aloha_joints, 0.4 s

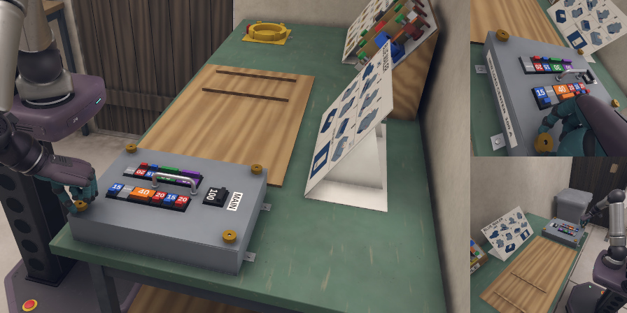R joints 52 37 -14 91 48 72 -128, 366 -345 90, 1 0 -100, 77 64 1, 7, tips 6 31 125, 25 61 125, 6 45 69, -10 42 62, -22 41 55. Torso joints 671. Base. Camera 844 -919 672, -21 80 -56, 96 26 1
[0.910, 0.643, -0.245, 1.591, 0.829, 1.253, -2.227, 0.07, 0.006, 0.031, 0.125, 0.025, 0.061, 0.125, 0.006, 0.045, 0.069, -0.010, 0.042, 0.062, -0.022, 0.041, 0.055, 0.671, 0.000, 0.000, 0.000]

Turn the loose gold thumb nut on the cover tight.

[0.910, 0.643, -0.245, 1.591, 0.829, 1.253, -2.226, 0.00, 0.021, 0.049, 0.117, 0.019, 0.045, 0.118, 0.006, 0.045, 0.070, -0.010, 0.042, 0.062, -0.022, 0.041, 0.054, 0.671, 0.000, 0.000, 0.000]
